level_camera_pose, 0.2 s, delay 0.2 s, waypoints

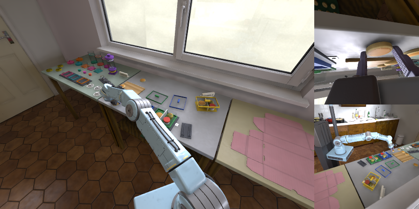R -295 644 740, 6 88 47, -99 0 13, 54. Base. Head -18 42. Camera 1462, 0 67 74, 100 0 0
R426661435506588547401500513054 B500500500 E500500

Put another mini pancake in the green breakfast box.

R428650434514588545405500531053 B501500500 E498500
